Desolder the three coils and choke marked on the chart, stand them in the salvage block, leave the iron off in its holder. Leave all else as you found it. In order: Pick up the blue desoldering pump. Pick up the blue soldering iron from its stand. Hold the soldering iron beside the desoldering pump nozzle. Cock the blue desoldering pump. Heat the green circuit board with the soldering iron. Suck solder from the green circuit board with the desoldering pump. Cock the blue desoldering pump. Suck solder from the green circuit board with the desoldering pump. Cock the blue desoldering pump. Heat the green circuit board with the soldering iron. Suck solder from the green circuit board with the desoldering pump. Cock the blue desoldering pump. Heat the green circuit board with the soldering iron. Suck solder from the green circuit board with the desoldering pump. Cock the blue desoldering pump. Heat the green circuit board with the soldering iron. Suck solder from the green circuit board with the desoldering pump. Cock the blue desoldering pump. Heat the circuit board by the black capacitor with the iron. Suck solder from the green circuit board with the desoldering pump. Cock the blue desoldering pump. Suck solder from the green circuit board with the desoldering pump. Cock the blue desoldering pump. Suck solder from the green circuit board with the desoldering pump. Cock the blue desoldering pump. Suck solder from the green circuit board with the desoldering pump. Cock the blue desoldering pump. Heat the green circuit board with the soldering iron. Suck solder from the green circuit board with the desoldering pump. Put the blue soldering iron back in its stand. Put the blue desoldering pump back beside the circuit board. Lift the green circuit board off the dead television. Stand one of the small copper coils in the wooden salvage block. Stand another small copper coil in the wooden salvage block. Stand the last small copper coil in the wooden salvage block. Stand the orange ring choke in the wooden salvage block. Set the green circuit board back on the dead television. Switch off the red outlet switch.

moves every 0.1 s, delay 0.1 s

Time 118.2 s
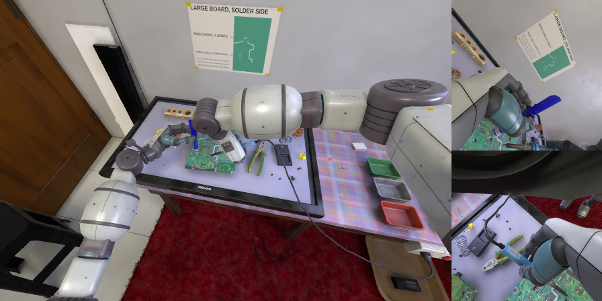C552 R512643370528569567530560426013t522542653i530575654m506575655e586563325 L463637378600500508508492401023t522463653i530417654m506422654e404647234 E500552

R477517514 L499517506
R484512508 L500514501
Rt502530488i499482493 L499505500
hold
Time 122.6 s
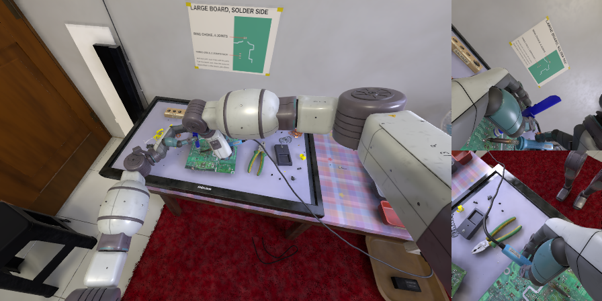C552 R501651379524569568528562427012t522542653i531575654m506575655e575569327 L463643382600497509509503400023t522463653i530417654m506422654e414650238 E500552

hold
hold
hold
hold
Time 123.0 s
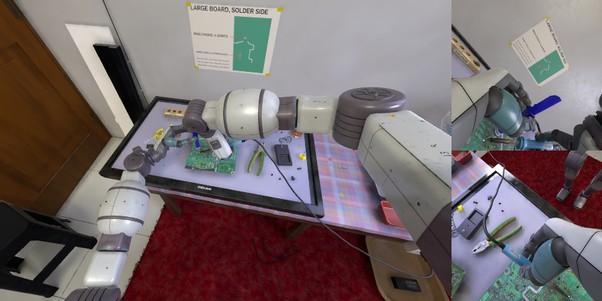C552 R501651379524569568528562427012t522542653i531575654m506575655e575569327 L463643382600497509509503400023t522463653i530417654m506422654e414650238 E500552

Rt499529488 L500501500
Lt499497499m500501500
hold
hold
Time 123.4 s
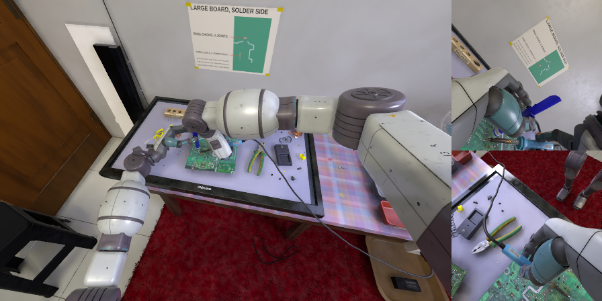C552 R501651379524569568528562427012t522542653i531575654m506575655e575569327 L463643382600497509509503400023t521463653i530417654m506422654e414650238 E500552

R504499499 L500503500
R508498499 L500506499
R507498499 L501506499
hold
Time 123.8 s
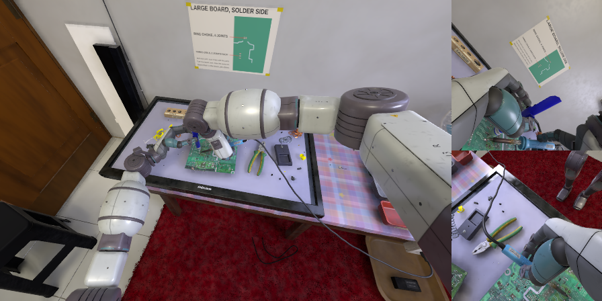C552 R503651379524569568528562427013t521542653i531575654m506575655e577568327 L463645382600497509509504400023t521463653i530417654m505422654e415650238 E500552

R500499500
hold
hold
hold
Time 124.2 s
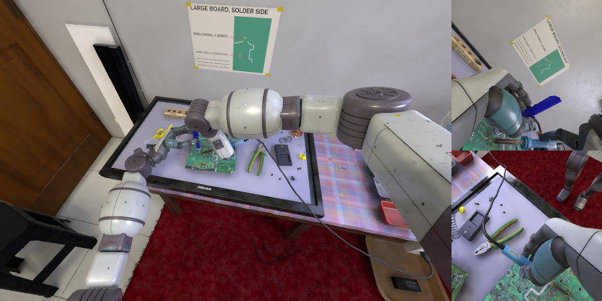C552 R503651379524569568528562427013t521542653i531575654m506575655e577568327 L463645382600497509509503400023t521463653i530417654m505422654e415650238 E500552

R499500500 L499496499
R497499500 L498493499
R495500501 L498494499
R494500501
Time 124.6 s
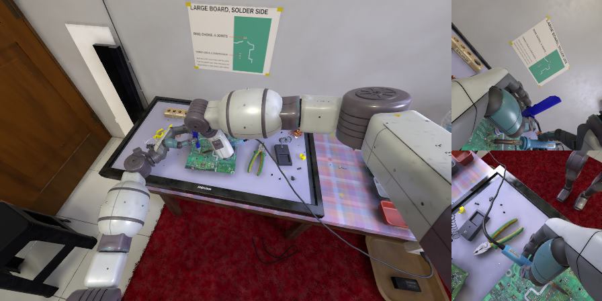C552 R502651379524569568528562427013t521542653i531575654m506575655e576568327 L463643381600497509509503400023t521463653i530417654m505422654e414650237 E500552

R496502501
R498502500
hold
R499501500 Lt501497500
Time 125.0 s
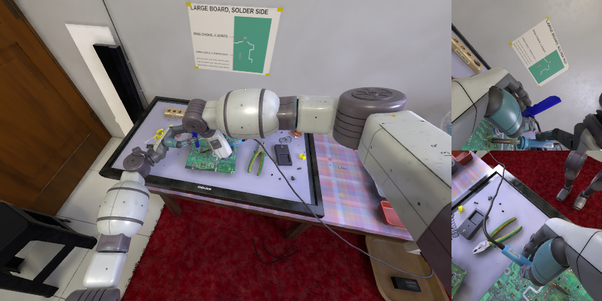C552 R501651379524569568528562427013t521542653i531575654m506575655e575569327 L463643381600497509509503400023t521463653i530417654m505422654e414650237 E500552

hold
hold
hold
hold
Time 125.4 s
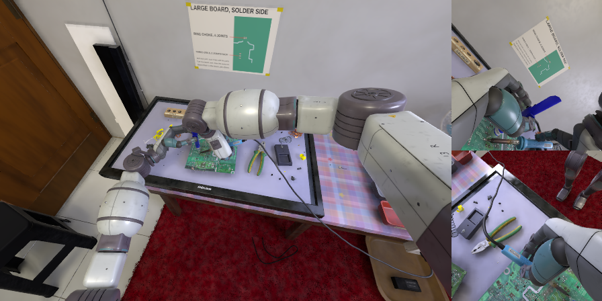C552 R501652379524569568528562427013t521542653i531575654m506575655e575569327 L463643381600497509509503400023t521463653i530417654m505422654e414650237 E500552

hold
hold
hold
hold
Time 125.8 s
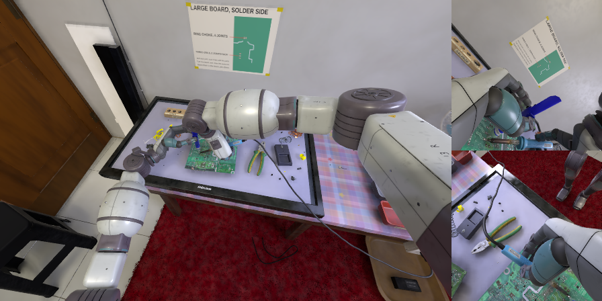C552 R501652379524569568528562427013t521542653i531575654m506575655e575569327 L463643381600497509509503400023t521463653i530417654m505422654e414650237 E500552

hold
hold
hold
hold
